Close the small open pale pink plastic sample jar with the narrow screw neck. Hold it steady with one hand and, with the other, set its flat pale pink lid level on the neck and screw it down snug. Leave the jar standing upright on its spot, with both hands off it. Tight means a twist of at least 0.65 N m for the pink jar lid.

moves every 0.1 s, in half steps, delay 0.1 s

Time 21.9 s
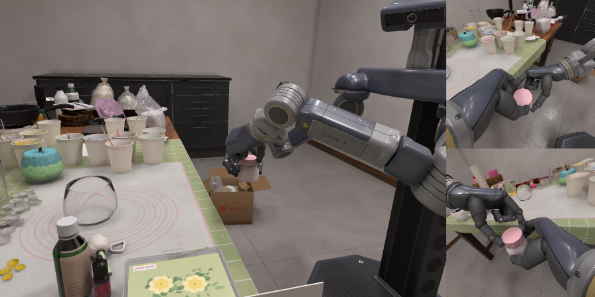C516 R519571436517559422404493474047t516515624i525578625m506577625r490543556l478542551e562583546 L519561434527582551589500454025t516481624i514426625m506455563r490457556l478458551e594544361

L498500504498542502500e457484545
L500498504498534500500
L502498504498520500500
hold
hold
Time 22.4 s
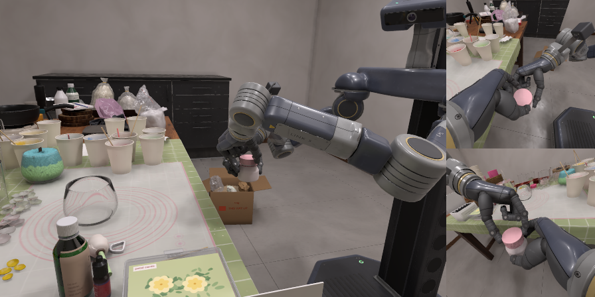C516 R519571436517559421404493474047t517515624i525578625m506577625r490543556l478542551e563583546 L519561434542582539568500427025t517481624i514427625m506455563r490457556l478458551e584542371

Lt499476494i504523494
Lt499493499i501507499
Lt500501500i500499500
Lt500502500i500498500
Lt500502500i500496500
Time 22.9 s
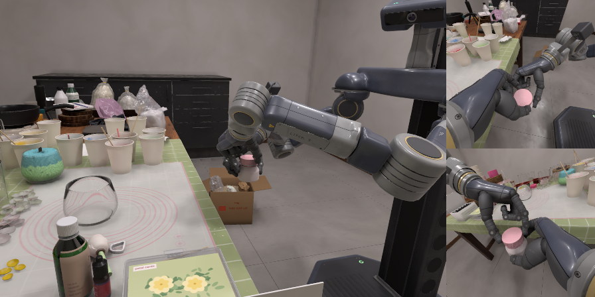C516 R519571436517559421404493474047t516515624i525578625m506577625r490543556l478542551e563583546 L519561434542582539568500427028t517483624i514426625m506455563r490457556l478458551e584542371

Lt500503500i500495500m500500501r500500501
Lt499505499i501492500m500501505r500503503l500500503
Lt498503500i501492501m500502507r500502506l501502505
Lt498501500i501492500m500502508r500501504l501503504
Lt499499500i501493500m500500506r500500503l501502504
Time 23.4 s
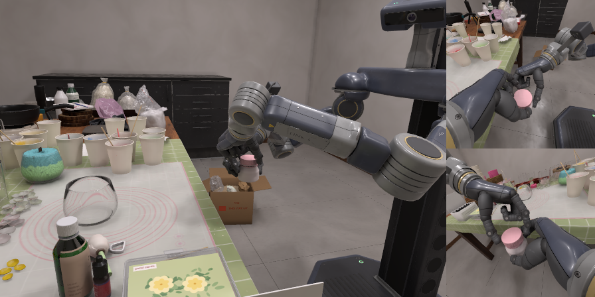C516 R519571436518559421404493473047t516515624i525578625m506577625r490543556l478542551e563583546 L519561434542582538568500426035t516489624i515421625m506456567r490460559l478459554e584542371

L502498502498496502500m500499504r500500502l500501504
L502492502495482505500t500499500r500500502l500500503
L504486500491462509500i500494500r500500502
L506484497487440510500m500500501r500500502
L508488499487426508500r500500502e558460443
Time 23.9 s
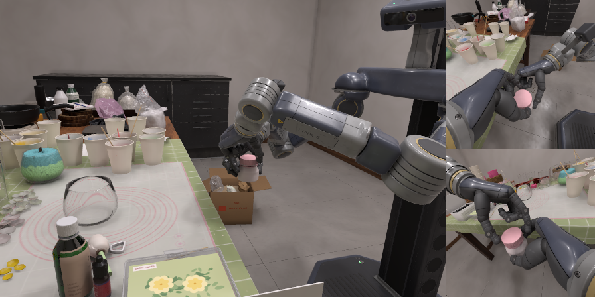C516 R519571436518559421404494473047t516515624i525578625m506577625r490543556l478542551e563583546 L519560435534585541578499437036t515488624i516417626m506456574r490460563l478461559e588542366

L508488499487422508500r500500502e551434456
L508488503484422504500i498496499e534412480
L507490505484424502500i498498499l500500501e513400507
L505492507486428500500i499502500e493412527
L503490508486438498500i500505500e471446542
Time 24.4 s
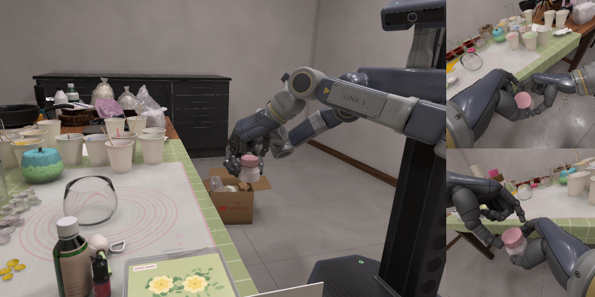C516 R519571436518559422404494473047t516515624i525578625m506577625r490543556l478542551e563583546 L519557435499592539600500502038t515488624i515414625m506456574r490460566l478461559e599523358

L503490508488452497500e465468542
L501492506494474499500
L502496502498492498500
hold
hold
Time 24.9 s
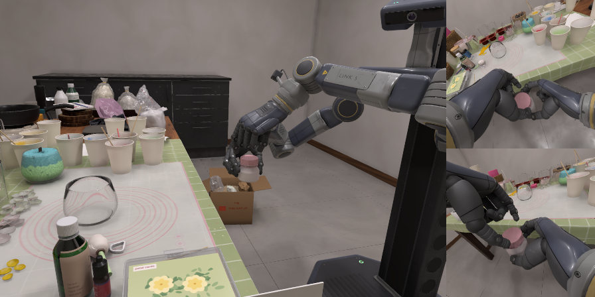C516 R519571436518559422404493473047t516515624i525578625m506577625r490543556l478542551e563583546 L519555436489595528593500537036t515488624i515418625m506456574r490460566l478461560e594514365

hold
Lt500503501i501496501m500500505r500500501
Rt501535490i497481496m500483496 Lt500511501i503488502m499495524r500501515l501502505
Lt500519500i505481500m498471544r498485543l501498528
Lt500520498i505482498m495447542r497457553l497473546
Lm498450525r497433536l492441537
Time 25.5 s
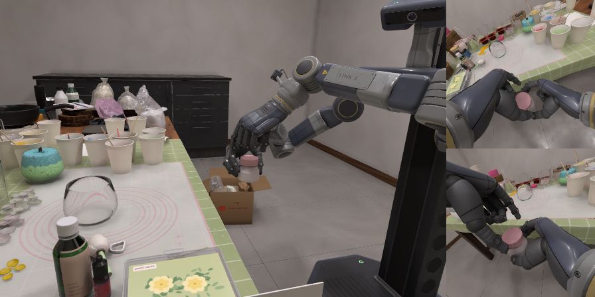C516 R519571436518559422404493473047t514516624i524578625m507578626r490543556l478542551e563583546 L519555436489595528593500537056t515499625i517406626m505450601r490461586l480464569e594514365

Li502495499m502472507r500453513l493442515
Lm502484500l496464497
Rt505535490 Lt500501500r500491498l500485494
hold
hold
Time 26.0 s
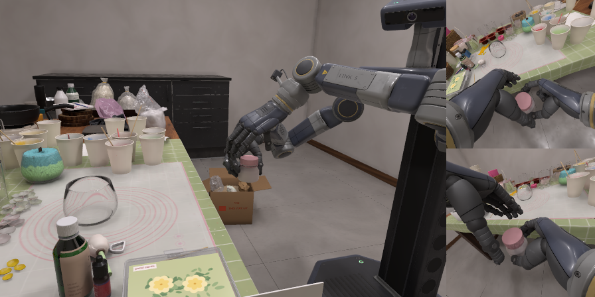C516 R519571436518560422404493473047t514516624i524578625m507578626r490543556l478542551e563583546 L519555436489595528593500537096t515512623i521394624m504396626r488398622l471399604e594514365

L502500500496494502500t500489501i500507501m500508500r500508500l500508504e493504507
L502500502494488503500i500512501m500512500r500513500
L504500502496484500500t500487500i500513500m500512500r500512500l500509504e483510512
L504498502500480500500t500488500i500511500m500512500r500512500l501509503
L502500500500476502500t500487500i500512500m500512500r500512500l500509502
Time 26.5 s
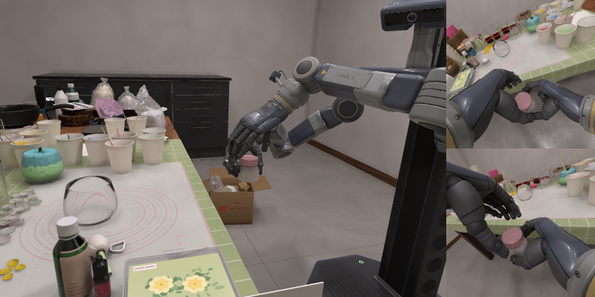C516 R519571436518559422404493473047t515515624i524578625m507578626r490543556l478542551e563583546 L519556436486596525590502544080t515500624i521407625m504405625r487405621l472405607e592514367

L502500500500472502500t500493500i500506500m500510500r500506500l500508501
L502498500500470500500t500495500i500505500m500505500r500505500
L502498500500468500500t500497500i500501500m499500500l500502500
L502500500500466502500t500490500i500505500m500501500
L502502502500466502500t500498500i500502500
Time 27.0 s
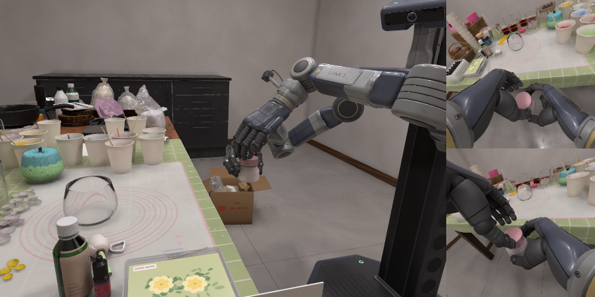C516 R519571436518560422404493473047t515515624i524578625m507578626r490543556l478542551e563583546 L519556435479596521575502566056t515488624i521417625m504417625r487417622l472416609e587512373

L502504500500466500500t500502500e480490537
L502506500500466500500i500499500
L502508500500468500500
L502510500500472500500
L502514500498476502500
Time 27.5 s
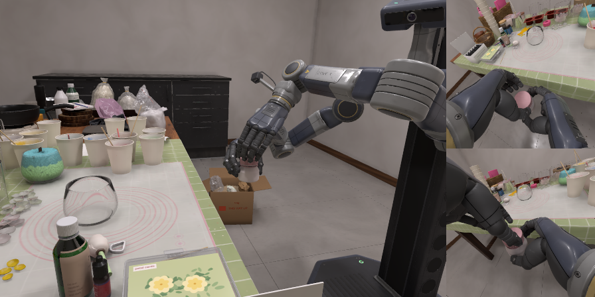C516 R519571436518559422404493473047t515515624i524578625m507578626r490543556l478542551e563583546 L519557435473595513550502586054t515487624i521419625m504418625r487418622l472416609e582511382

L502514500498482502500t500496500i500504500m500504500r500504500l500505500
L504514500500490500500t500495500i500505500m500505500r500505500l500506500
L502510498t500495500i500505500m500505500r500505500l500505500
Lt500496500i500505500m500505500r500505500l500506500
L502500500t500501500i500505500m500505500r500505500l500506500
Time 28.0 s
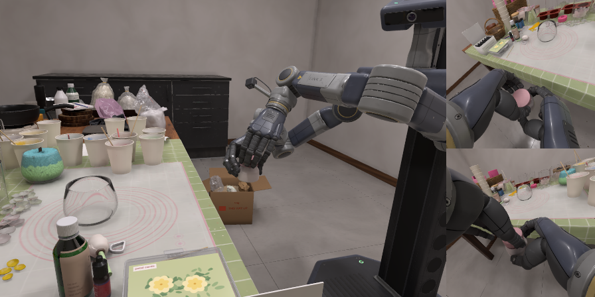C516 R519571436518559422404493473047t515515624i524578625m507578626r490543556l478542551e563583546 L519561435471595509538503593045t515483624i521424625m504423625r487422622l472422609e579513386

Li500505500m499500500r500505500l500505500
Lt500499500i500501500m500501500r500506500l500503500
Lt501485498i500505499m500503499
Lt502472494i499512497m500507498
L502500500t503465490i499517495m500510497
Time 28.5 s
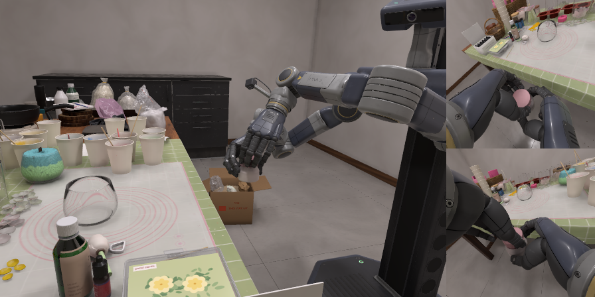C516 R519571436518559422404493473047t515515624i524578625m507577626r490543556l478542551e563583546 L519561435471595509538503593042t515483624i521427626m504425626r487430622l472428609e579513386

L502500500500502500500t502468490i499518495m501511497
L502498500500512500500t501475493i500516496r500502500l500502500
L502498500500524500500t500478495i500514497e513496476
L502498498500532500500t500477494i499516496
L502500500500536500500t499473492i499517496m500512497
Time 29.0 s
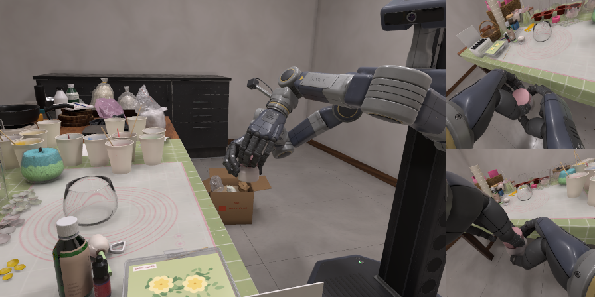C516 R519571436517559422404493473047t516515624i524578625m507577626r490543556l478542551e563583546 L519561435472595511546503589039t517480624i521427625m504425625r487432622l472430609e580513384

L502500500502540500500t498469490i499519495
L502500502504542500500t496468490i500520495e527506457
L502500502504540502500
L502498502504540502500t494468490
L502500502504542502500
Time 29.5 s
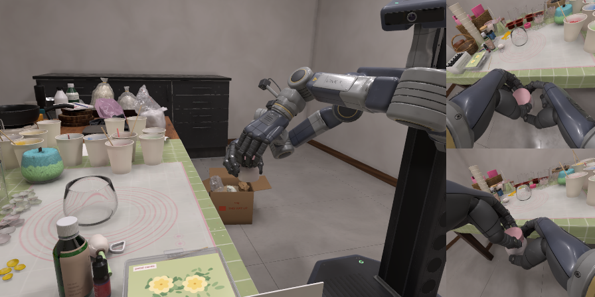C516 R519571436517559421404493474047t519515625i523578625m506576626r490543556l478542551e563583546 L519561435478595522574501568038t521479624i521427626m503426625r487433622l472430609e587514373

Rt497536490 L502500504504542502500t491469489i500521494
L502500504504538502500e522524467
L502500504502532502500t488470489i500522494m502511498
Rt494537490i499483497m500487496 L503500506502520502500
Lt486470489
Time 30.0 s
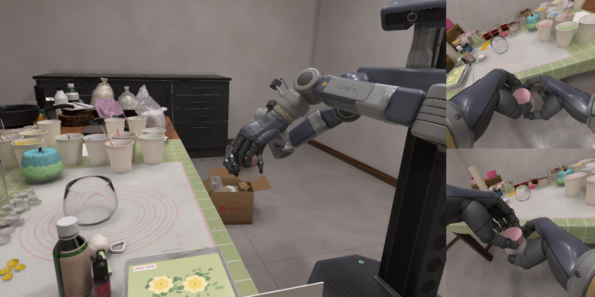C516 R519571437516559421403493475047t521513625i523577625m506574625r490543556l478542551e563584546 L519561435486594530591501541036t523478624i520426625m502427624r487433622l472430609e593519364

hold
Rt492537489i500483497 Lt485470489m503511498
hold
L502500504504506500500t483470488i501522494
Rt491537489i500484497 L502500504506508501500
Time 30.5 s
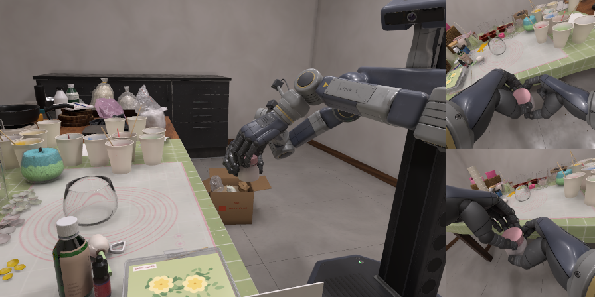C516 R518571437516559421403493476047t520513625i523577625m505574625r490543556l478542551e563584546 L519561435486594531592501539037t522478624i520426625m503427625r487433622l472430609e593520363

L502500504504516502500
L502500504502522502500r500504499
L502500504502518502500i500518495m503512496
Lt486470489i500515496r502505499
L502498502
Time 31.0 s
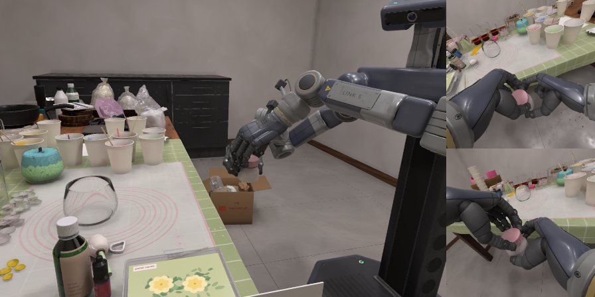C516 R519571436516560421403493476047t516514625i524576625m505575624r490543556l478542551e563584545 L519561436488593535595501530034t519478624i522431625m504426625r486434621l472430609e595523361

hold
L502498502500506500500
L502498502502512502500
L502498502502518502500e509514489
L502498502502516502500
hold
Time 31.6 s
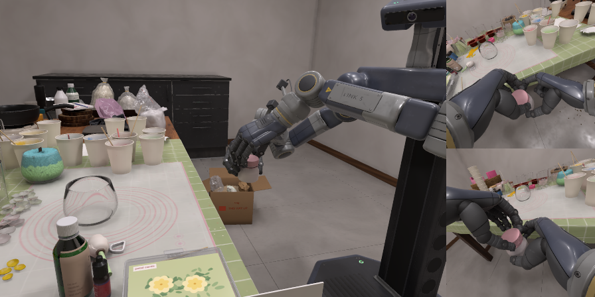C516 R519570436516560421403493476047t516513625i524576625m505575624r490543556l478542551e563583545 L519561436490593536597501524034t519478624i522431625m505426625r486434621l472430609e596524360

hold
L502498504500512502500
Rt494537489 L502498504500518502500
L502498502
hold
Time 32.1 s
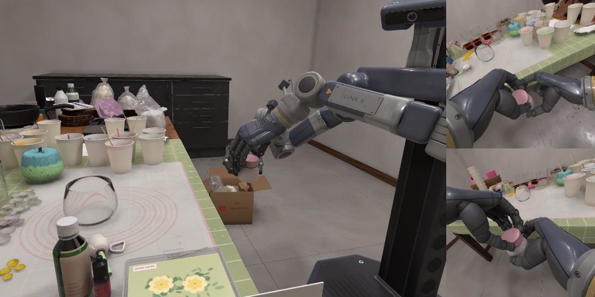C516 R519570437515559421403493476047t516513625i524576625m505575624r490543556l478542551e563583545 L519561436491593536598502519033t520477624i522432625m505426625r486434621l472430609e597526359

hold
Lt492477493i499510497m501509498r501503499
Lt495492498i500503499m500503499r501501500
Lt499501500i500499500m500499500r500499500l500499500
Lt498502500i500498500m500498500r500496501l500497500
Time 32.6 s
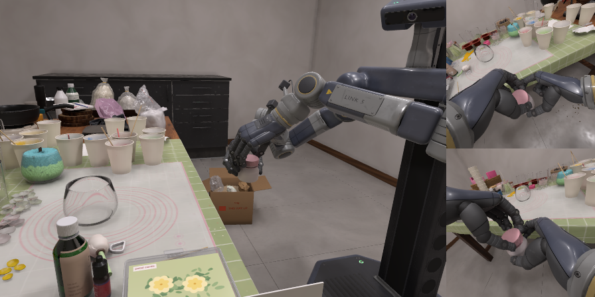C516 R519570436516559421403493476047t514514625i524576625m506576624r490543556l478542551e563583545 L519561436491593536598502518034t523478624i523431625m504426625r485436621l472430609e597526359

Lt497503500i500497500m500496500r500494501l500496500
Rt502535490m500482495 L500498498500504500500t498503499i500496500m500495500r500495500l500495500
Rt506534491i498484497 Lt495510500i499490501m500491501r501488500l500488500
Rt509533491m499480495 L502500498t493510500m500490501r501488500
Lt492508500i499493500m500490500r502491500
